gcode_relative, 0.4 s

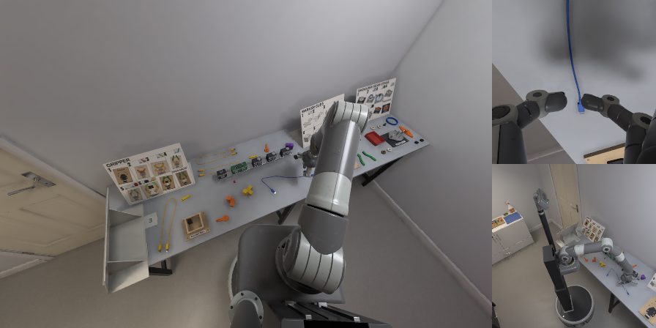R 616 -204 93, 0 0 -100, 100 -8 0, 18, tips 0 -22 158, 30 125 157, 0 20 160, -30 124 157. Base. Camera 11 159 1044, 56 2 -83, 4 -100 0

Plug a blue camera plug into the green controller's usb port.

G91 G1 X6.4 Y-52.1 Z0.7 A0.2 B0.3 C18.8 S17.7
